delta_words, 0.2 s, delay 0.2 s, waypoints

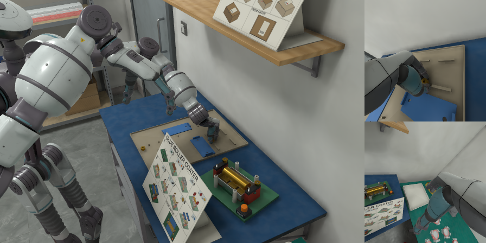R -125 473 809, 0 100 1, 93 0 -38, 119, tips 21 -14 152, 30 130 154, 6 130 155. L 101 1093 1443, 0 100 -1, -48 -1 -88, 17, tips 22 -40 153, 30 -76 155, 5 -78 155. Base. Camera 1118, -3 56 83, 100 6 0

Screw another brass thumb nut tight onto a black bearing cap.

R right 0 tipaway 0 L left 1 down 1 near 1 tipaway 0 close 15t501492498i500507498m501505499 B500500500
